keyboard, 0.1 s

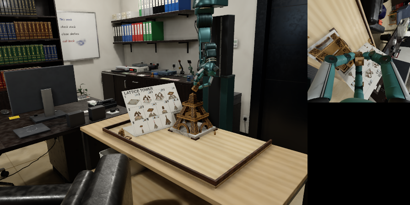R 248 278 1374, -63 74 -25, -76 -51 41, 22, tips 0 -20 152, 17 10 151, -16 9 152. Base. Camera 594, -1 26 96, 100 4 0

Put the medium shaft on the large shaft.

> a3 r3 w5 k2 e7 l4 x15 middle 0 -1 0
